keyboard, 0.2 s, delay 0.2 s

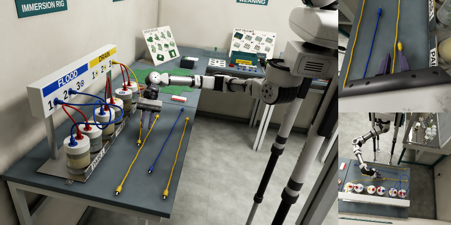R -56 598 953, -7 75 -66, -99 -14 -6, 23. Camera 668, 4 48 88, 100 -8 0

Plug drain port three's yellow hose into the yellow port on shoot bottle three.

> a5 f7 s2
